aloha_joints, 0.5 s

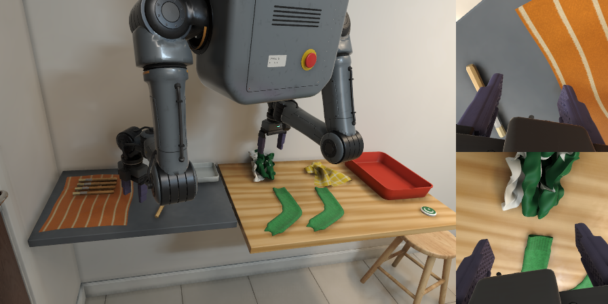R joints -30 -1 6 130 16 -100 -21, 249 -302 160, 0 0 -100, 0 -100 0, 94. L joints -19 3 -10 109 49 -88 78, 296 256 70, 0 0 -100, 89 45 0, 65. Torso joints 664. Base. Camera -581 484 687, 74 -51 -45, -54 -84 8
[-0.337, 0.044, -0.171, 1.894, 0.857, -1.543, 1.354, 0.69, -0.531, -0.011, 0.112, 2.267, 0.272, -1.745, -0.370, 1.00, 0.664, 0.000, 0.000, 0.000]

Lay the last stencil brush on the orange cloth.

[-0.189, 0.117, -0.545, 1.796, 1.045, -1.575, 1.895, 0.69, -0.532, -0.011, 0.112, 2.269, 0.272, -1.745, -0.370, 1.00, 0.663, 0.000, 0.000, 0.000]
